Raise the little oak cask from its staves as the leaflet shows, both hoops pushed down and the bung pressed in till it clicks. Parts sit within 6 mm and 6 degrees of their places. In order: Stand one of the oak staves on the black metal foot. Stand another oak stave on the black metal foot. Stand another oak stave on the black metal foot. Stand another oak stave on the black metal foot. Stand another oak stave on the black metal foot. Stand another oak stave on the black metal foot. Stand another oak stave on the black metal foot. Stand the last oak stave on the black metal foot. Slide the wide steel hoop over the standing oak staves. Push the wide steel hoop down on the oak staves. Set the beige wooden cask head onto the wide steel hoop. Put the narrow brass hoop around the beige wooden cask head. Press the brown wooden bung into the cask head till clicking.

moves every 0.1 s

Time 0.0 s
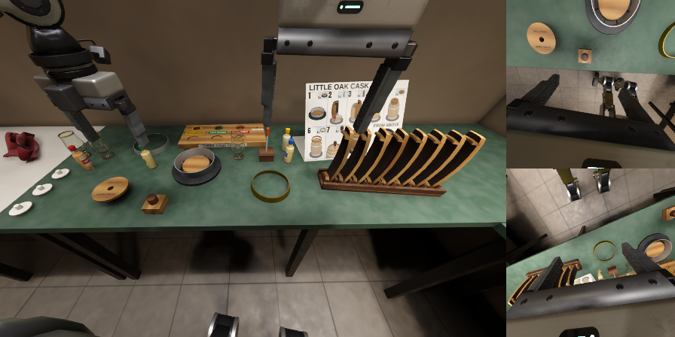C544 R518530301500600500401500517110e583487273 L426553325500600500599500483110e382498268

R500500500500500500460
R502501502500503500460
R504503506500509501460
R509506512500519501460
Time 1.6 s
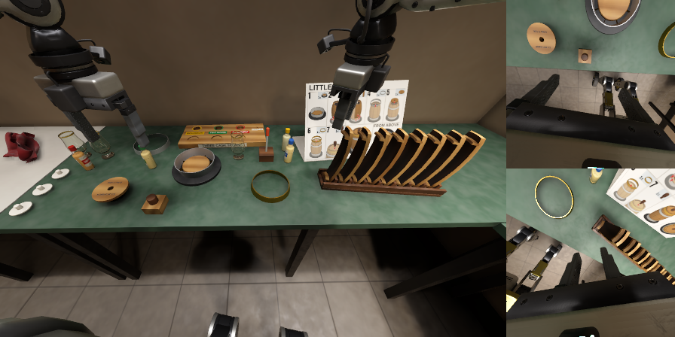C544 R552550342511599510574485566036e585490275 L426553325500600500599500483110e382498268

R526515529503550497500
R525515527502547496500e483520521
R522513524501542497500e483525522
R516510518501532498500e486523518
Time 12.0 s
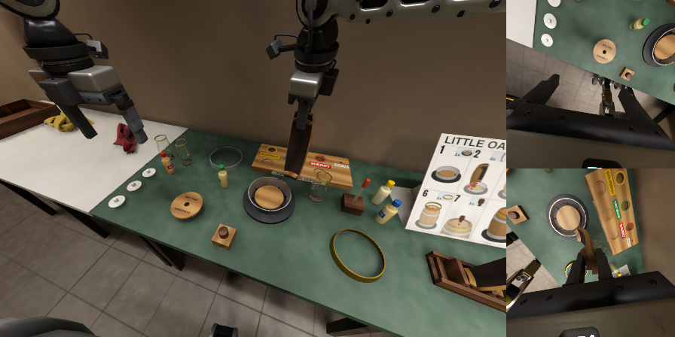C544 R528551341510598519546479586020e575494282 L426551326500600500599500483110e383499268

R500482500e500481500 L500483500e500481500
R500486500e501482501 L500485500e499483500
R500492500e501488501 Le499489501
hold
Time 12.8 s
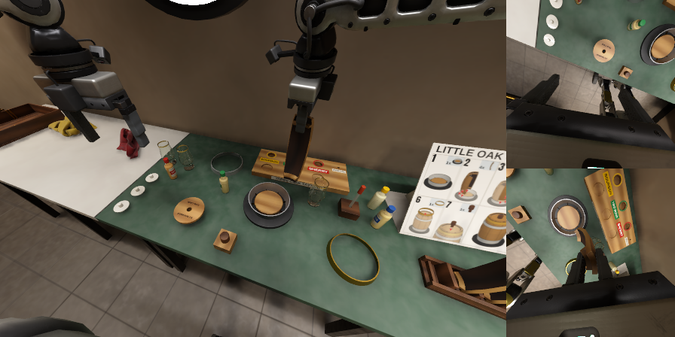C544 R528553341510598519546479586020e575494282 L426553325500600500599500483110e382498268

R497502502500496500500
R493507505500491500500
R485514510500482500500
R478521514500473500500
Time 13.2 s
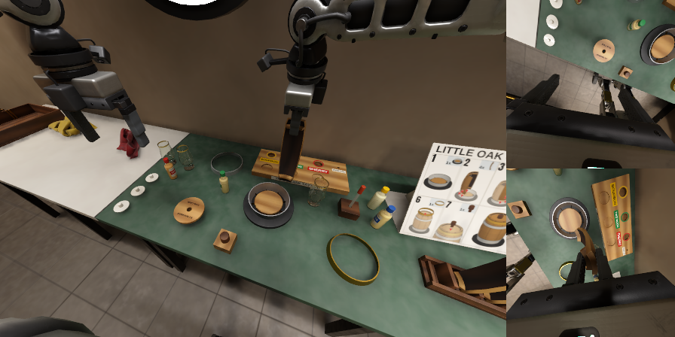C544 R523558345506598520528479594020e574497284 L426553325500600500599500483110e382498268

R469527520500464500500
R463530524500459500500
R464528523500461500500
R470523520500468501500
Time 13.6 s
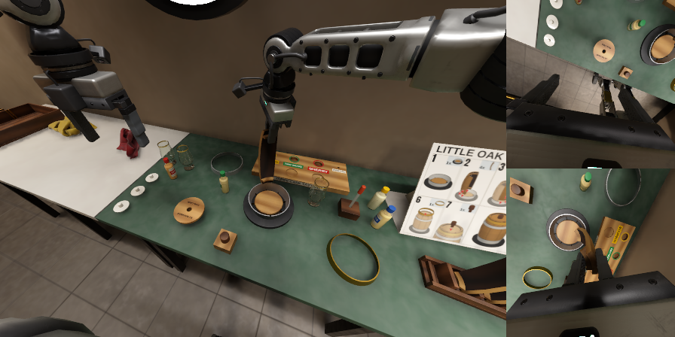C544 R509570354494598519473480594020e564509292 L426553325500600500599500483110e382498268

R479515514501477501500
R487509508501486500500
R494504504500493500500
R498501501500498500500
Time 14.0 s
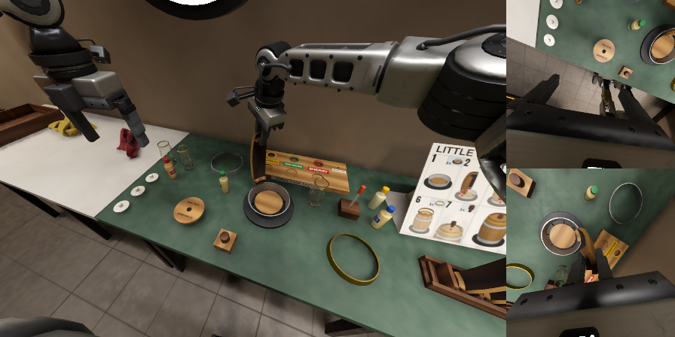C544 R504574358490598518456479587020e558516295 L426553325500600500599500483110e382498268

hold
hold
R503506499500501500500
R505514498500502500500
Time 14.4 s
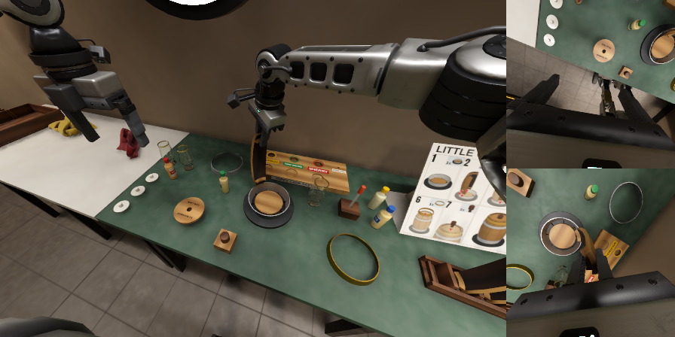C544 R505576357491598519456479588020e559516295 L426553325500600500599500483110e382498268

R504521498499502499500
R502523499
R500520499
R501516499499500500500
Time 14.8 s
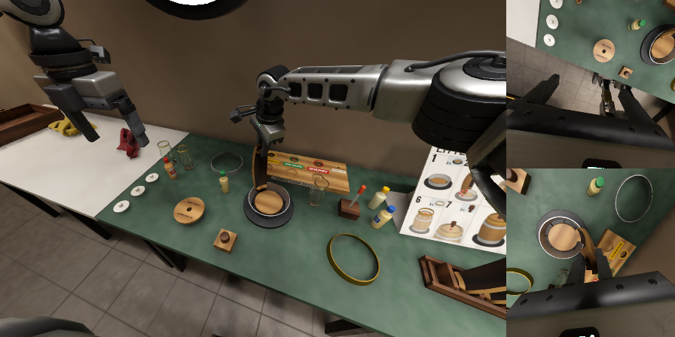C544 R505585357492598518457480588020e559520295 L426553325500600500599500483110e382498268

R501512500
R500510500
R500506500
hold
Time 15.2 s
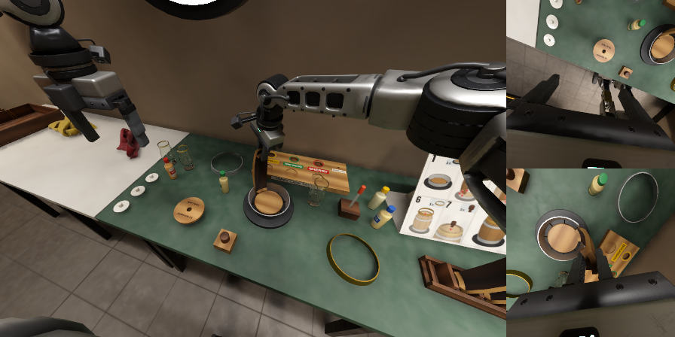C544 R505588357492598517457481588020e559522296 L426553325500600500599500483110e382498268

hold
R500500500500500500516
hold
hold
hold
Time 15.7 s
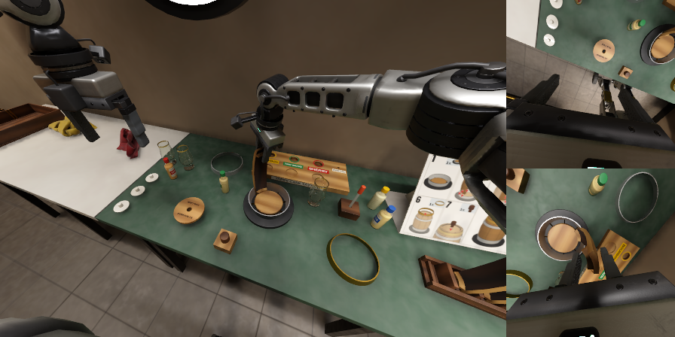C544 R505588357492598517457481588036e559523296 L426553325500600500599500483110e382498268

R500495499
R501488498
R503481496
R506477493
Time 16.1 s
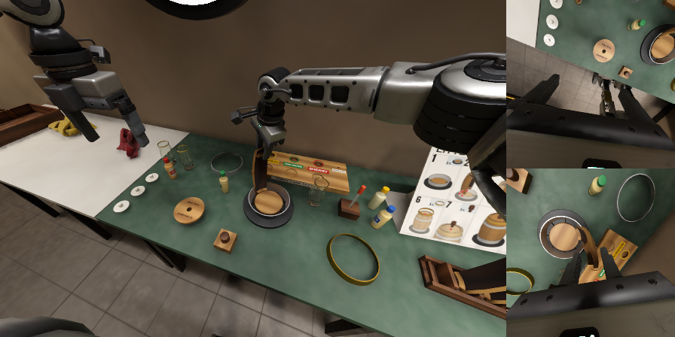C544 R506584356492598517457481588036e561520295 L426553325500600500599500483110e382498268

R516479488499498499500e518481494
R530486480498496498500
R543492472497495498500
R552495467496493498500
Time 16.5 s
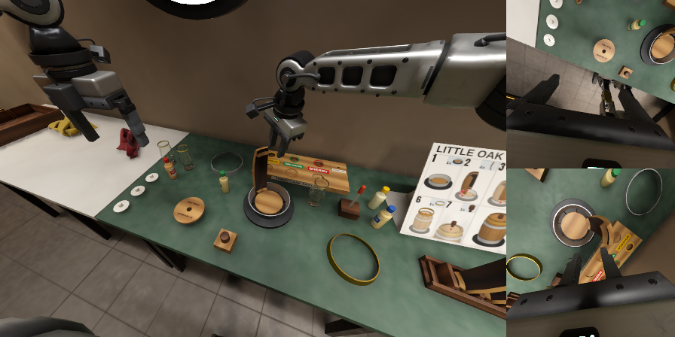C544 R518577347493599515453484587036e574512291 L426553325500600500599500483110e382498268

R556496465495492498500
R557497464495492498500
R558498464495492497500e548496467
R558498464495491496500e543497465
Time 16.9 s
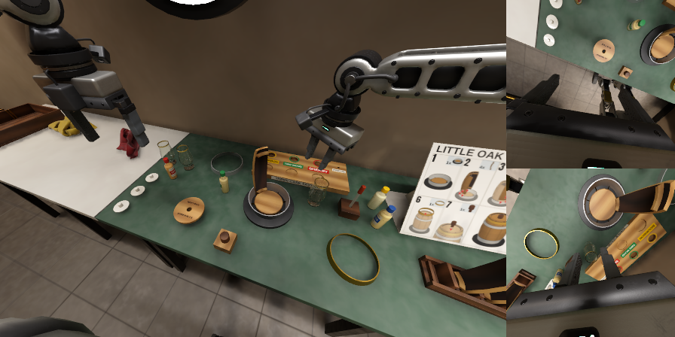C544 R543575332495600508442491581036e597510278 L426553325500600500599500483110e382498268

R558498464495490496500e540501463
R558499465495489496500e536503461
R559501465494488495500
R559501464494488494500
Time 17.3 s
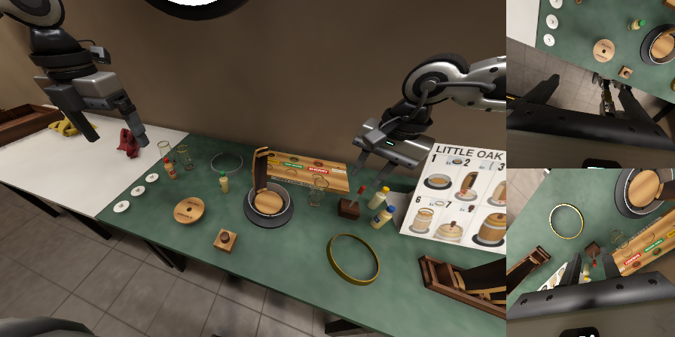C544 R568575316500600500430500571036e613512260 L426553325500600500599500483110e382498268

R559500464495489494500
R560500465496489495500
R560500465496489495500
R560500465496489494500
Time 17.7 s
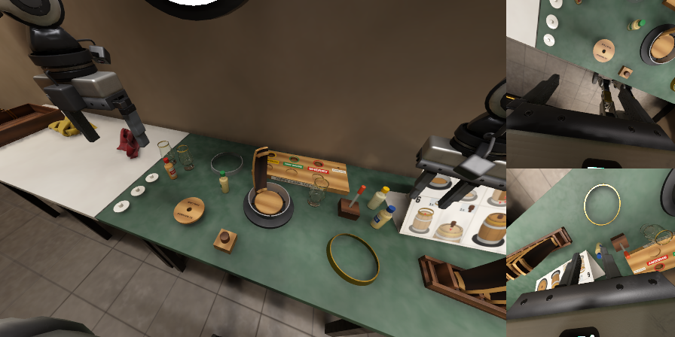C544 R593575300508600495419509558036e624518240 L426553325500600500599500483110e382498268

R560501466496490494500
R560502467496491495500
R558503468497492495500
R555503470498494495500
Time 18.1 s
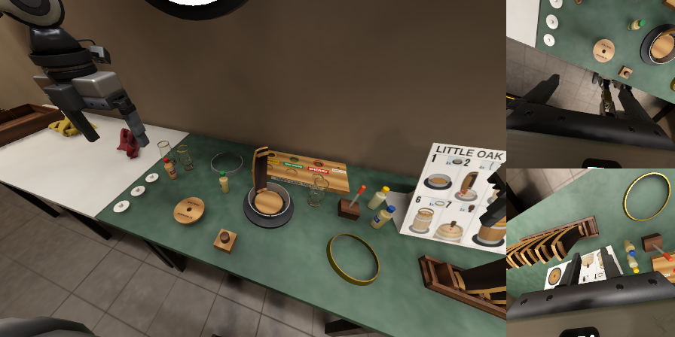C544 R618575285515599492413517546036e627528220 L426553325500600500599500483110e382498268

R545503476498495497500
R531503484498497498500
R517502491499499498500
hold
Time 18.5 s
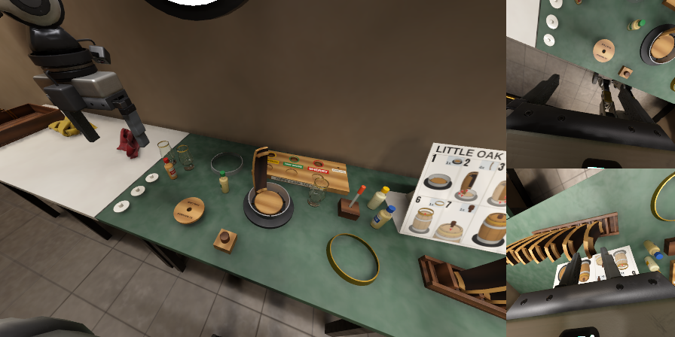C544 R632577278519598491411521541036e626533211 L426553325500600500599500483110e382498268

hold
hold
R501500500
R501501500
R502507500
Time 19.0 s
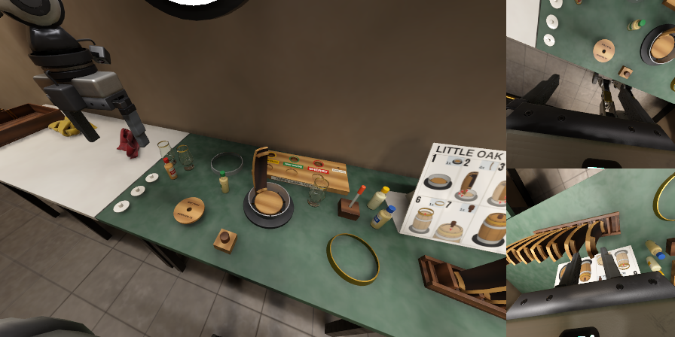C544 R633577277519598491411521541036e626533211 L426553325500600500599500483110e382498268

R503513500
R504519499
R504523498
R504521498
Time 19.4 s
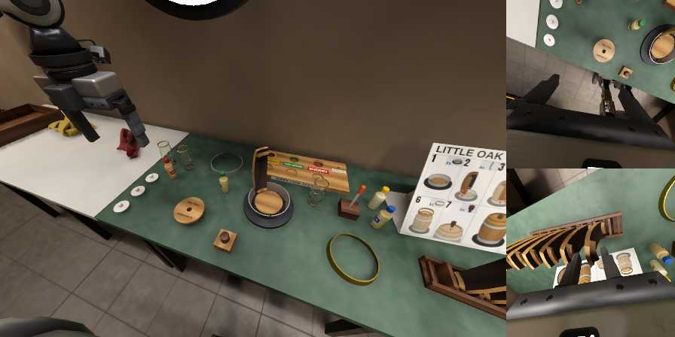C544 R634585277519598491411521541036e626534210 L426553325500600500599500483110e382498268

R503516499
R502509499
hold
hold
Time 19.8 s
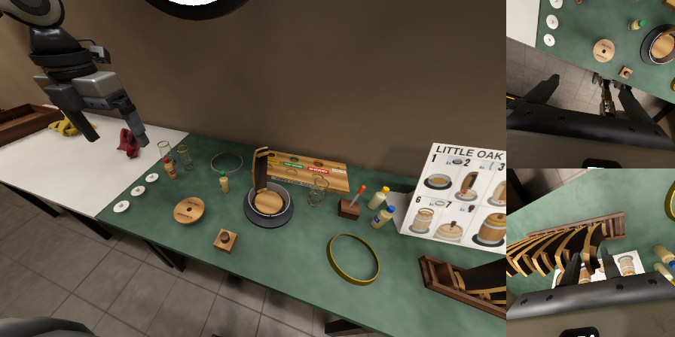C544 R635589276519598491411521541036e626534209 L426553325500600500599500483110e382498268

R500499500500499500464
hold
hold
hold
hold
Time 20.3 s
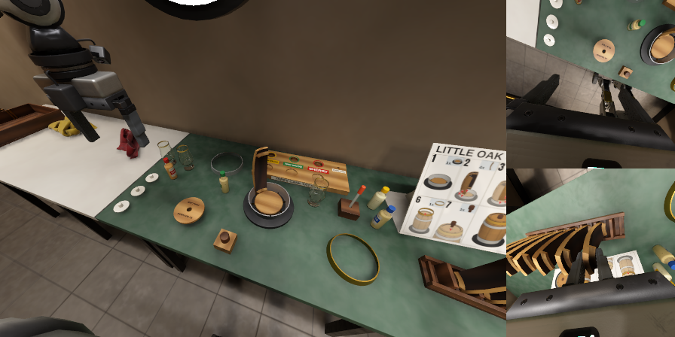C544 R635589276519598491411521540020e626534209 L426553325500600500599500483110e382498268

hold
R500491500
R500482500
R499473501500501500500
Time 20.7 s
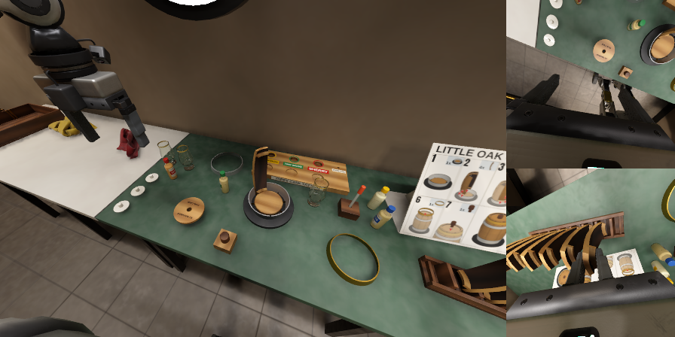C544 R635584276519598491411521540020e626534209 L426553325500600500599500483110e382498268

R496469502500502500500
R486474505500508500500
R474483509499516500500
R459489515499525500500
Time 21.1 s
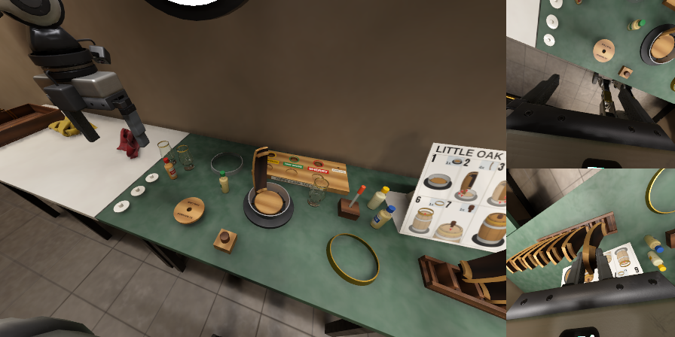C544 R627574280517598488420521556020e627531214 L426553326500600500599500483110e382498268

R446491520500532500500
R439492522500536500500e498480542
R436492523500538500500e494476545
R435494525501539500500
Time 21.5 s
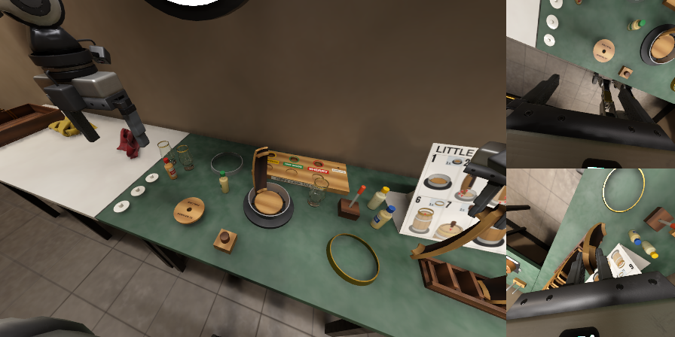C544 R600570290509598480460522589020e626522232 L426553325500600500599500483110e382498268

R434495526501539501500
R435497527500539501500
R435498529500540501500e478485546
R435499531501540500500e475485543
